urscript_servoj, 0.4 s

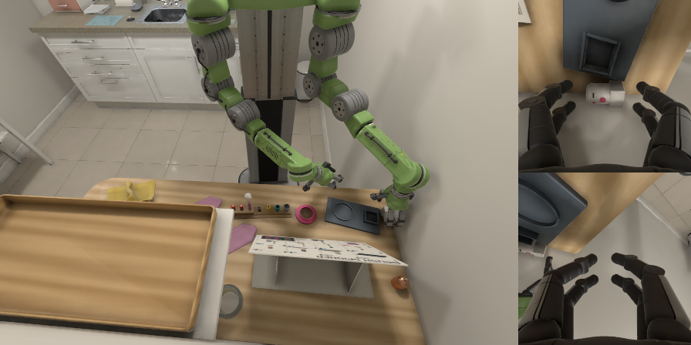R joints -38 -9 70 28 76 -95 -149, 350 246 905, -31 67 -67, -87 -48 -7, 20, tips 18 -18 146, 18 18 147, -18 18 146, -18 -18 146. L joints 26 -4 84 5 23 -98 -2, 498 438 864, 1 13 -99, -99 10 0, 92, tips 18 54 147, 18 -54 147, -18 -54 147, -18 54 147. Torso joints 748. Base. Camera 895 -57 1706, -59 -1 -81, 3 100 -3
servoj([-0.6695, -0.1563, 1.2210, 0.4844, 1.3217, -1.6588, -2.6028]) # right
rq_move(216) # right
set_thumb([0.018, -0.018, 0.146]) # right
set_index([0.018, 0.018, 0.147]) # right
set_middle([-0.018, 0.018, 0.146]) # right
set_ring([-0.018, -0.018, 0.146]) # right
servoj([0.4613, -0.0682, 1.4677, 0.0957, 0.4042, -1.7104, -0.0281]) # left
rq_move(69) # left
set_thumb([0.018, 0.054, 0.147]) # left
set_index([0.018, -0.054, 0.147]) # left
set_middle([-0.018, -0.054, 0.147]) # left
set_ring([-0.018, 0.054, 0.147]) # left
set_torso([0.748])
set_base([0.000, 0.000, 0.0000])

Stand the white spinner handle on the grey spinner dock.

servoj([-0.6693, -0.1562, 1.2201, 0.4847, 1.3221, -1.6593, -2.6032]) # right
rq_move(215) # right
set_thumb([0.018, -0.017, 0.146]) # right
servoj([0.4668, -0.0503, 1.3860, 0.1070, 0.3669, -1.6345, -0.0504]) # left
set_index([0.018, -0.054, 0.146]) # left
set_middle([-0.018, -0.054, 0.146]) # left
set_ring([-0.018, 0.054, 0.146]) # left
